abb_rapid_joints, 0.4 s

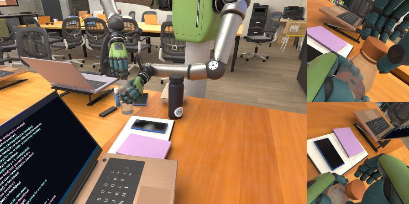R joints 100 24 -120 93 89 -28 16, 561 4 202, -1 -1 -100, 55 84 -1, 49, tips 15 15 124, 21 79 126, 4 79 126, -12 79 122, -28 81 109. L joints 36 11 -78 86 -33 -86 167, 587 -7 104, 83 -35 -43, -40 -92 -2, 29, tips 15 -20 123, 21 -64 124, 4 -65 125, -12 -73 121, -27 -76 109. Camera 1053 717 489, -61 -65 -45, -72 69 -2
T_ROB_R: MoveAbsJ [100.3,23.9,-120.0,93.3,88.9,-28.4,15.6], vmax, fine, tool0;
T_ROB_R: g_MoveTo 48.9;
T_ROB_R: Set_thumb [15.0,15.0,124.2];
T_ROB_R: Set_index [20.5,79.0,125.7];
T_ROB_R: Set_middle [3.9,78.9,125.6];
T_ROB_R: Set_ring [-12.1,78.8,121.9];
T_ROB_R: Set_little [-27.9,81.4,109.2];
T_ROB_L: MoveAbsJ [36.2,11.3,-77.6,86.2,-33.3,-86.2,166.7], vmax, fine, tool0;
T_ROB_L: g_MoveTo 29.4;
T_ROB_L: Set_thumb [15.4,-20.4,123.4];
T_ROB_L: Set_index [20.7,-64.2,124.2];
T_ROB_L: Set_middle [4.2,-65.4,124.8];
T_ROB_L: Set_ring [-12.2,-72.9,121.1];
T_ROB_L: Set_little [-26.8,-76.2,108.9];

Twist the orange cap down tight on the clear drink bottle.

T_ROB_R: MoveAbsJ [82.6,26.1,-94.5,81.6,107.0,-50.6,-38.2], vmax, fine, tool0;
T_ROB_R: Set_thumb [15.0,15.1,124.2];
T_ROB_R: Set_index [20.5,79.1,125.7];
T_ROB_R: Set_middle [3.9,78.9,125.5];
T_ROB_R: Set_ring [-12.1,79.0,121.9];
T_ROB_R: Set_little [-27.8,80.7,109.2];
T_ROB_L: MoveAbsJ [36.2,11.3,-77.6,86.1,-33.3,-86.2,166.7], vmax, fine, tool0;
T_ROB_L: g_MoveTo 14.6;
T_ROB_L: Set_thumb [15.3,-37.3,121.0];
T_ROB_L: Set_index [20.6,-56.8,123.0];
T_ROB_L: Set_middle [4.4,-59.3,122.6];
T_ROB_L: Set_ring [-11.7,-68.8,120.2];
T_ROB_L: Set_little [-26.3,-73.3,109.0];
